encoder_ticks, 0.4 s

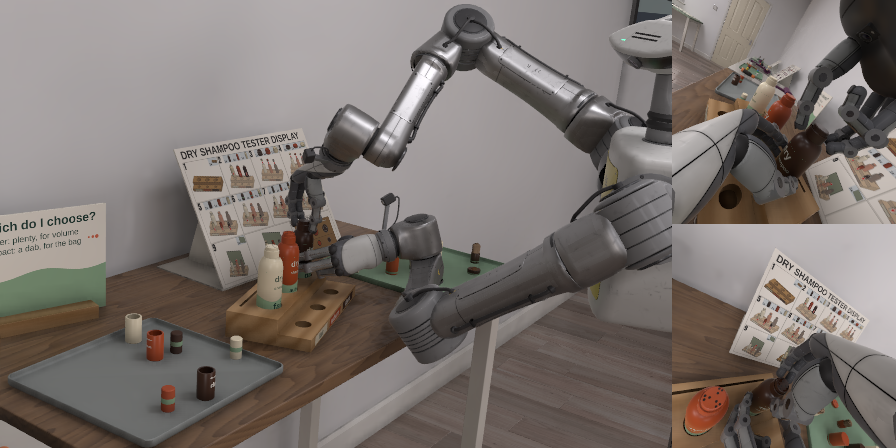R joints 115 41 -116 110 78 -75 133, 674 -112 1000, 0 0 -100, 75 -66 0, 33, tips 15 26 134, 26 75 135, 7 75 136, -11 44 71. L joints 54 -2 -71 78 -22 -112 172, 669 -110 927, 91 -18 -37, -19 -98 0, 36, tips 14 -25 134, 26 -77 136, 7 -76 135, -11 -47 60. Torso joints 679. Base. Camera 213 1503 1497, 23 -93 -28, -96 -26 7
3357,2516,733,3299,2935,1200,3556,33,15,26,134,26,75,135,7,75,136,-11,44,71,2662,2020,1237,2932,1792,774,4007,36,14,-25,134,26,-77,136,7,-76,135,-11,-47,60,679,0,0,2048

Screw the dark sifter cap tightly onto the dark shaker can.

3355,2518,732,3295,2934,1202,3552,20,15,31,134,26,69,135,7,68,136,-11,44,70,2662,2020,1236,2930,1791,775,4008,21,14,-58,123,23,-59,131,6,-61,129,-11,-46,60,679,0,0,2048
